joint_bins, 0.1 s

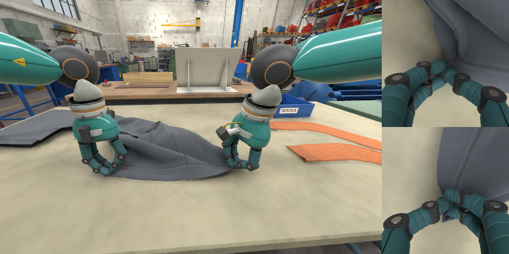R joints 72 51 -76 102 70 -71 46, 465 -144 22, 14 6 -99, 92 37 16, 0, tips 0 -2 141, 12 6 144, -12 6 144. L joints 72 50 -74 91 -101 78 -35, 479 182 18, 0 0 -100, -2 -100 0, 0, tips 0 7 145, 12 -7 147, -12 -7 148. Torso joints 484. Base. Head -4 27. Camera 199 -6 270, 89 -6 -45, -7 -100 0

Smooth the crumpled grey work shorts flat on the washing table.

128 128 128 128 128 128 128 0 128 128 128 128 128 128 128 128 128 128 128 128 128 128 128 128 0 128 128 128 128 128 128 128 128 128 128 128 128 128 128 128
